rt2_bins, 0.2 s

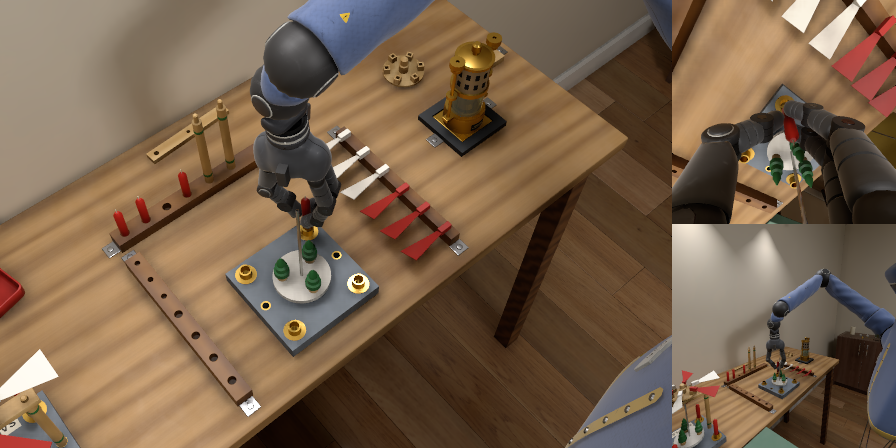R 686 1 938, -7 -3 -100, -91 -42 7, 0, tips 0 -11 176, 15 9 177, -15 11 178. Base. Camera 192 506 1972, 35 -42 -84, -76 -64 0

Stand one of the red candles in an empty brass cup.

0 128 127 126 132 129 128 255 128 128 128 128 128 128 128 128 128 128 128 128
